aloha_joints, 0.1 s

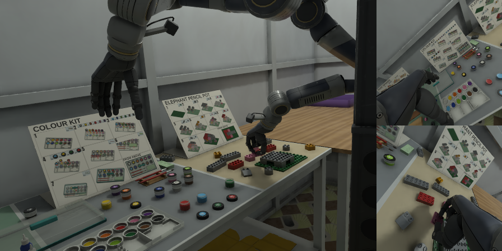R joints -1 -37 -19 110 -47 -56 68, 266 -171 58, -1 0 -100, 84 -54 -1, 7, tips 17 31 107, 18 62 108, 7 44 63, -10 42 57, -22 42 51. L joints -2 102 101 113 -68 -98 -128, 363 400 331, 0 0 -100, -95 30 0, 96, tips 15 12 123, 21 -106 124, 4 -106 125, -13 -107 122, -28 -104 102. Torso joints 731. Base. Camera -95 856 422, 53 -82 -21, -85 -52 -9
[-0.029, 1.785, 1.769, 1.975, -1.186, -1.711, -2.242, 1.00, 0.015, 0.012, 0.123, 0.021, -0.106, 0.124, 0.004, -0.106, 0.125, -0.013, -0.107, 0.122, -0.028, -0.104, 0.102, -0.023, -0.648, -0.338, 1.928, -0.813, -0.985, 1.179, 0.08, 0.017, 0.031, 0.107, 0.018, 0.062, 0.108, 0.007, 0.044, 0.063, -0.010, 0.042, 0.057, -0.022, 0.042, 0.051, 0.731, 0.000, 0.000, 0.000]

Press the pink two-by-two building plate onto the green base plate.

[-0.029, 1.784, 1.771, 1.976, -1.184, -1.710, -2.243, 1.00, 0.015, 0.012, 0.123, 0.021, -0.106, 0.124, 0.004, -0.106, 0.125, -0.013, -0.107, 0.122, -0.028, -0.104, 0.102, -0.146, -0.785, -0.109, 1.986, -0.690, -0.799, 1.086, 0.00, 0.018, 0.038, 0.103, 0.019, 0.054, 0.105, 0.007, 0.044, 0.063, -0.010, 0.042, 0.056, -0.021, 0.042, 0.051, 0.732, 0.000, 0.000, 0.000]
